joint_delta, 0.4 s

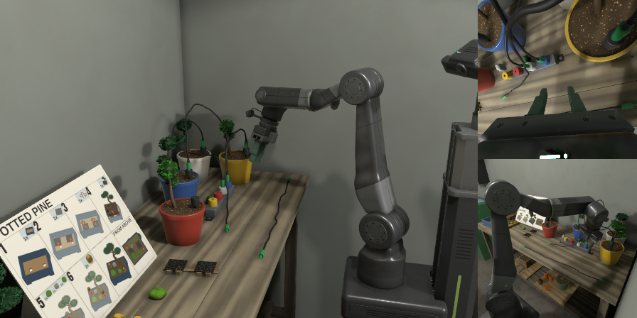R joints 26 21 73 21 77 -15, 515 -208 133, 30 23 -92, -21 -93 -30, 40. Torso joints 258. Base. Camera 131 1424 692, 25 -92 -32, -97 -26 -1

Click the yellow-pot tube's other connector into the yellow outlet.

R376515509501574803500 B500500500
